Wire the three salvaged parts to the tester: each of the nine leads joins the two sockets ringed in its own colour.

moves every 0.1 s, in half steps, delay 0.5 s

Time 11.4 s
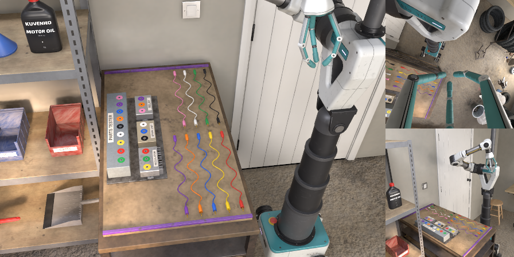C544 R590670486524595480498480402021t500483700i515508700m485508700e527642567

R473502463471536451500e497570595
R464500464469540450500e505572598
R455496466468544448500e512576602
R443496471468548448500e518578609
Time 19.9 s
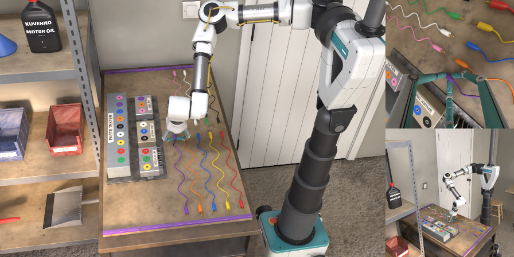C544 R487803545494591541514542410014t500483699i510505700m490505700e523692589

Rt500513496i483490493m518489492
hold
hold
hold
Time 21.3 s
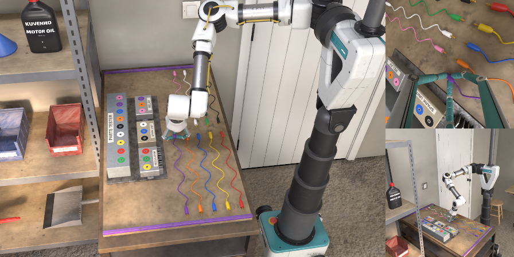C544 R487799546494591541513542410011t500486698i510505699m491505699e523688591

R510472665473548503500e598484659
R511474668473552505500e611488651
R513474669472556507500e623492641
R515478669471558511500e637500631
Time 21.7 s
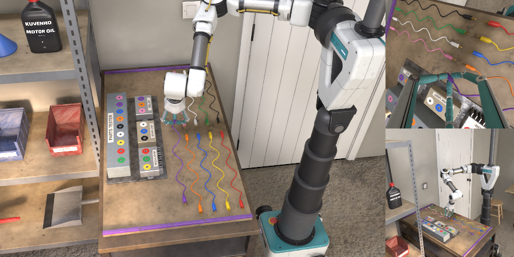C544 R487785559500594534500534406009t500488698i510504699m491504699e529680612

R517476670471558515500i479491491m521490490e648502620
R521476671472558518500e652508602
R519478664474560520500e644506584
R491478629477560523500
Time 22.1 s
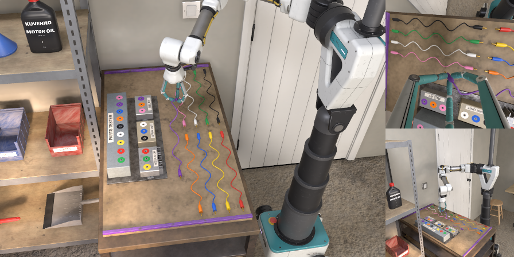C544 R488781587505598518471518406009t500488698i509505699m491504699e547677639

R455480582478558524500
R424484509482556525500
R407488451484554526500
R401492409488552527500t500511496i478492491m522490490
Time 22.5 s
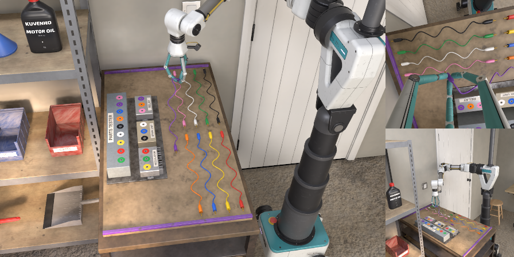C544 R490777615500600499440499420009t500488698i509505699m491505699e573678658

R402492396489550526500
R404496390491544524500e429506461
R403502392494540523500
R411518406495532519500
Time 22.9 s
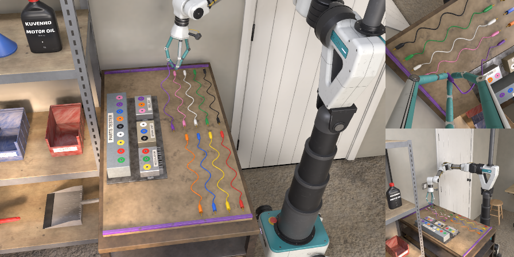C544 R481775627483598489418480447009t500488698i509505699m491504699e578678660

R424534423496526516500
R448546449
R470548472
R489532490t500510497m522491490
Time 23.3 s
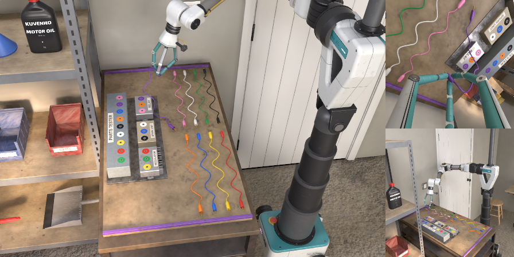C544 R463774610466594490410465473009t500488698i509505699m491505699e565680654

R499516497
R503502499499500502500
hold
R503496499
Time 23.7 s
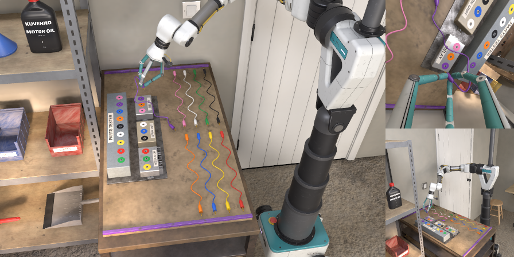C544 R449780598458591494411457486009t500488698i509505699m491505699e555684646

hold
hold
Ri477493491m523491490
R503494497
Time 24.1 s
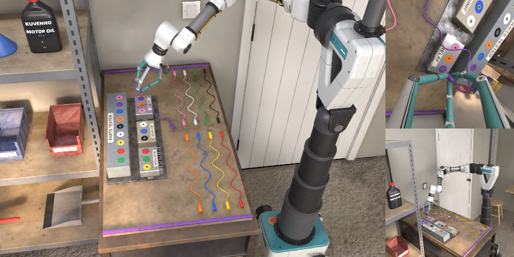C544 R448783597457590494411457487009t500488698i509505699m491505699e554685645

hold
hold
hold
R508512503498500516500
R513526505495500530500
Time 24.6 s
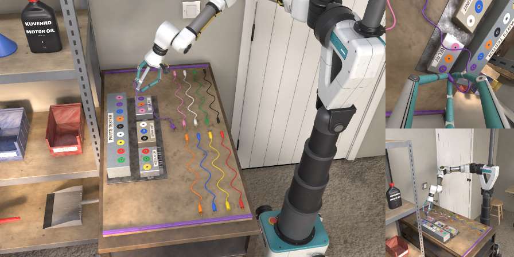C544 R448783597457590494411457487009t500488698i509506699m491505699e554685645

R518534504494500528500
R513526500
R504518495
R501516496
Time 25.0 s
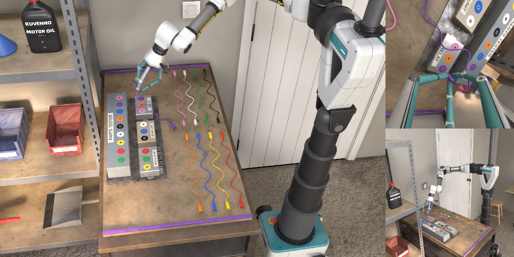C544 R448783597457590494411456487009t500488698i509506699m491505699e555686646

R501508496499500502500
Rt500509498m524492490
hold
hold
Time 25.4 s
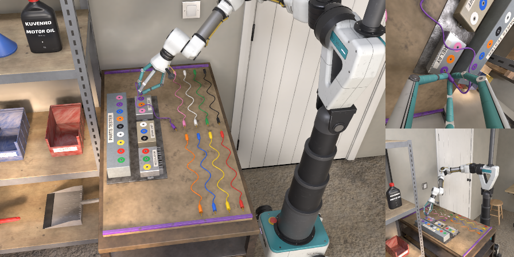C544 R449788598445583491418444488009t500488698i509506699m491505699e560690649

R503498499
hold
hold
hold
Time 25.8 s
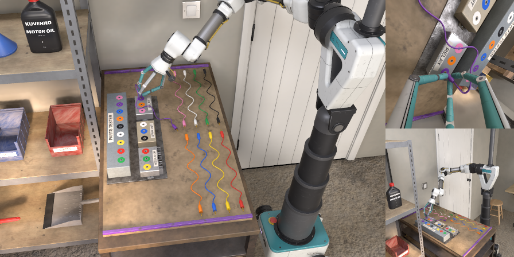C544 R449790598444583491418444489009t500488698i509506699m491506699e560691649

R503500499
hold
hold
hold
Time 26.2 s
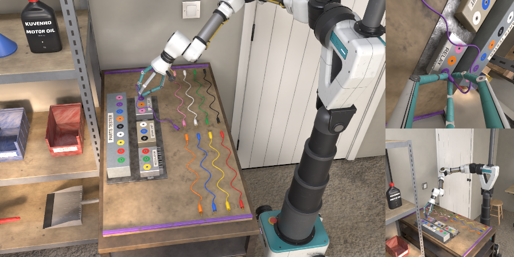C544 R449790598444583491418444489009t500489698i509506699m491506699e560691649

hold
hold
hold
hold
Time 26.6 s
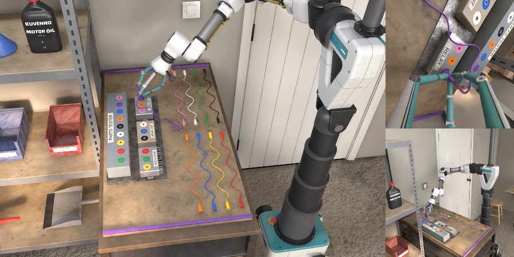C544 R449790598444583491418444489009t500489698i509506699m491506699e560691649

hold
Rt500507498i476493490
Rt500508498i474492489m526489488
R503502499t500515494i466487483m534485482
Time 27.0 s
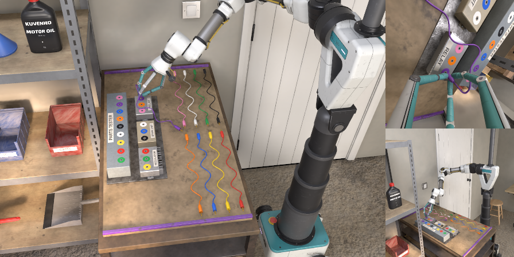C544 R449790598444583491418444489009t500489698i509506699m491506699e560691649

R503508499t500517493i465486482m535485481
R503514499t500516494
R503516499i466487483m534485482e495500496
R504518499
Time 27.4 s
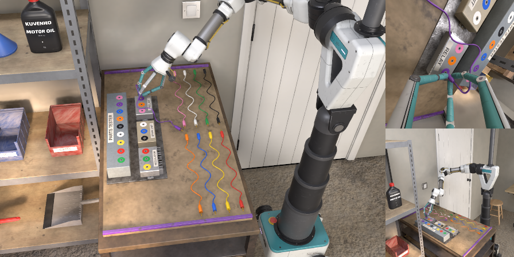C544 R449790598444583491418444489009t500489698i509506699m491506699e560691649

R504516499t500514495
R506520500
R506524500
R506526502t500511497i467484483
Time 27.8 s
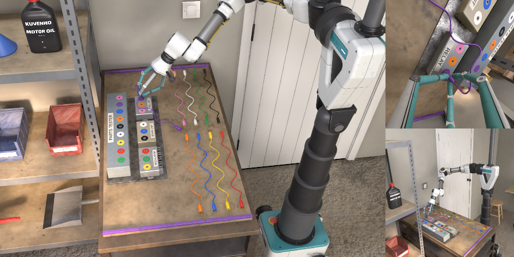C544 R449791598444583491418444489008t500491697i509507699m491507699e560692649

R506528502
Rt500516493i471478484m530478484
R504518501
hold
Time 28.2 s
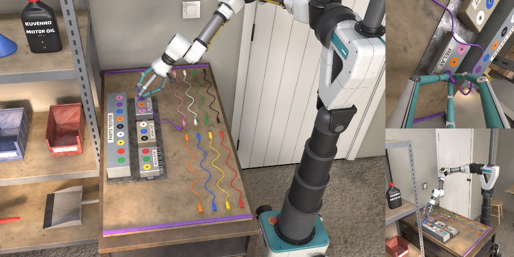C544 R449792598444582491419443489009t500492697i508509699m491508699e559692649

Rt500515494
hold
hold
R502504501
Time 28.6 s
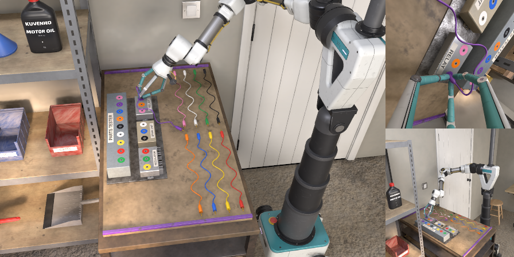C544 R450794598443582491419443489008t500494696i509509699m492509699e559693648

R503494499t500511496i477484489m524485489
R503492499t500504499i492495497m508495497
R503492499t500500499i500501500m500501500
R503488499t500500499i501502500m499501500
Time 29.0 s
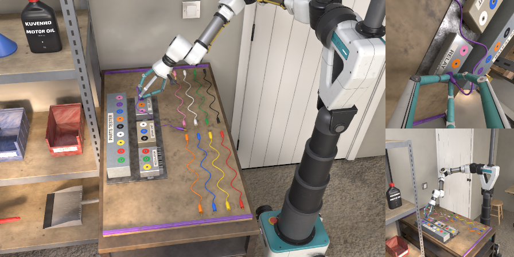C544 R450794598443582491419443489008t500494696i509509699m491508699e560693648

R503480499t500499500i501501500m499501500
R507458498t500498500i501501500m498501500
R518434498t500494501i505503500m494503500
R536410494502504494500t500489502i507502500m492503500
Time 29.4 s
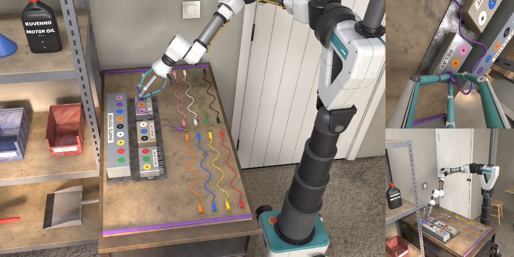C544 R450794598444583491418444489010t500492696i510509699m491508699e560692649

R557398483503510486500i506501500m493502500
R582416462503526469500t500493502m496500500e499454504
R598450440501538451500i501499500
R595486415497550437500
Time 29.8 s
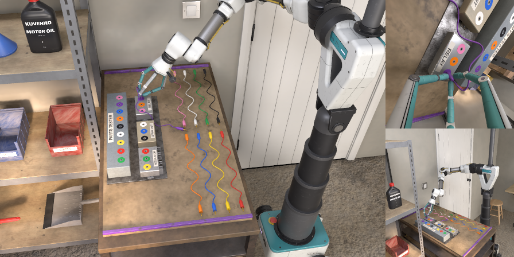C544 R450788598444583491418444489016t500489696i513511700m488510699e561690650

R579508399494554430500t500501501i498498500m502498500
R563524387488556428500t500504501i496497500m504497500
R549534382484556428500
R543550392480552437500t500504499i495497499m505497499e417520406
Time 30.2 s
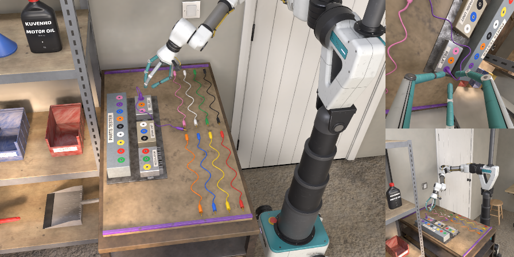C544 R463775594456590498410456499031t500479699i519512700m481511699e562683652

R535562409479546448500t500511496i486492495m513493495
R526568439482534462500t500501500i500499500m501500500
R519566466487522476500i504502501m497502501
R511546487493512489500m493504503
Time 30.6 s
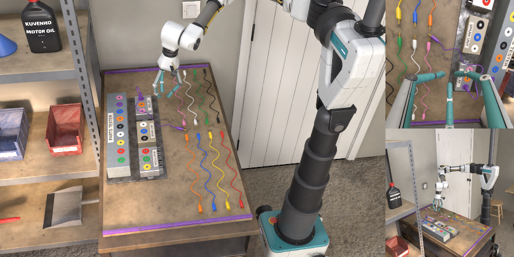C544 R477779577495600500405496531024t500482700i516509700m484509699e546682637

Ri503502501
Rt500499500
hold
hold
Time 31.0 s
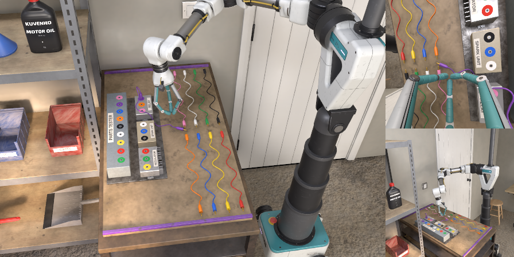C544 R483790564520597488417524550015t500485699i512506699m488507698e537687626

R508506490500480500500
R515516482500460500500
R528528476500454500500
R535534479500462500500
